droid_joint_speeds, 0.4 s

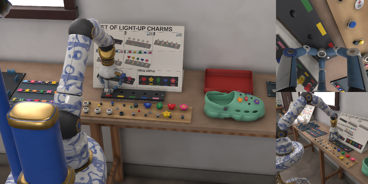R joints 6 40 2 93 -1 48 -122, 564 -39 15, 0 1 -100, -47 88 1, 26, tips 0 -22 132, 18 10 133, -18 10 132. Torso joints 451. Base. Camera -1129 -495 1236, 80 15 -58, 16 -99 -4

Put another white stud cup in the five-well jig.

[-0.13, -0.32, -0.03, 0.30, 0.03, 0.03, 0.32, 0.79, 0.000, 0.000, 0.000, 0.003, 0.002, 0.000, -0.003, 0.004, 0.000, 0.000, 0.000, 0.000, 0.000]
